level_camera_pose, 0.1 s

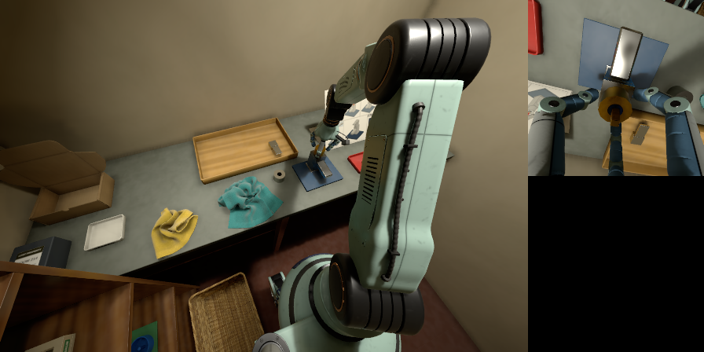R 250 585 538, 0 100 0, -100 0 -10, 57, tips 0 -37 146, 32 18 146, -32 18 147. Base. Head -18 56. Camera 1544, 0 83 56, 100 0 0
R563646384500600500400500490057t500500500i500500500m500500500 B500500500 E500500

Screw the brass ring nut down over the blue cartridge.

R563647384500600500416500445058t500499500m499500500
